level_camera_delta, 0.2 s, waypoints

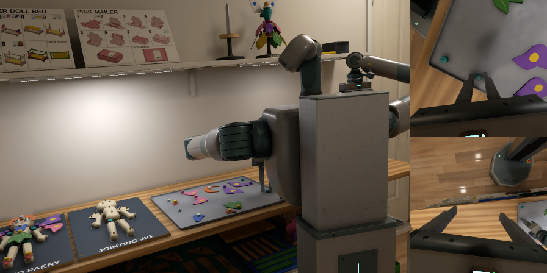R 649 245 1493, 0 100 0, -98 0 -19, 128. L 254 558 1548, 0 100 0, -90 0 44, 29. Base. Camera 1356, -1 18 98, 100 8 0

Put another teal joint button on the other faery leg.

R500500500 L500500500501500500471 B500500500
